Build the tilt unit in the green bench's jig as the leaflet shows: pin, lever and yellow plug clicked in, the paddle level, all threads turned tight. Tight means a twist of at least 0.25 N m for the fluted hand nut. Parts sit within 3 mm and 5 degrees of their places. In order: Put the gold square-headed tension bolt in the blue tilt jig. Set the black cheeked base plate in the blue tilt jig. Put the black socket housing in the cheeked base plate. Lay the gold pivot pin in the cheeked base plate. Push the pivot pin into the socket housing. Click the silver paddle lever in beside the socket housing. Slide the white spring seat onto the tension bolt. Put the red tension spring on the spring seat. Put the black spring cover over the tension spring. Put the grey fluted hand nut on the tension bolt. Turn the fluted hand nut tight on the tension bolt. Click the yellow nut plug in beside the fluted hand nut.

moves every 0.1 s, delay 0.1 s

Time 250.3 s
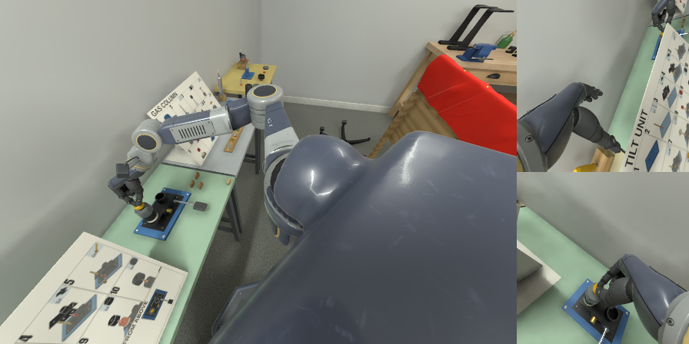C550 R405614320501596472400500496000t515541623i517551625m507544572r490540564l478539558e505556358 L378571208500600500560500420096t515512623i521394624m504394625r487393622l472396602e417573137 E443550

R501501500m500500497l501501498
R501503500r500501498l500501498
R502504500t501505499i501496499
R502505500t501507498i501494498
R502506500t501513496i502488496m500500499r500501499l500500499
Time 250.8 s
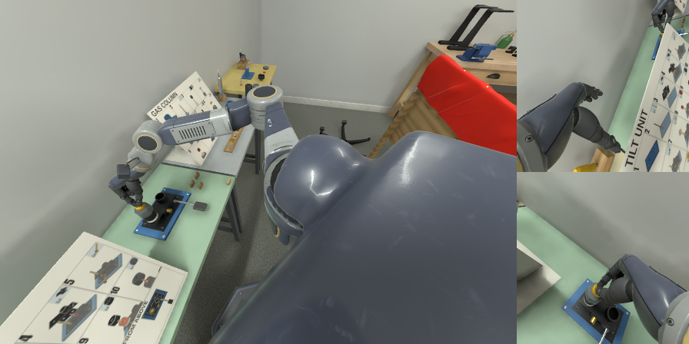C550 R404615320501596472400500496000t515540625i517552626m507544569r490541561l479540555e505557358 L378571208500600500560500420096t515512623i521394624m504394625r487393622l472396602e416573137 E443550

R502507500t501516494i502485494m500500497r500501498l500501498
R502509500r500501497
R503510500500500499500t501514495i502487495m500500497l500501498
R503511500t502516494i503486494m500501497r500501497l500501498
hold
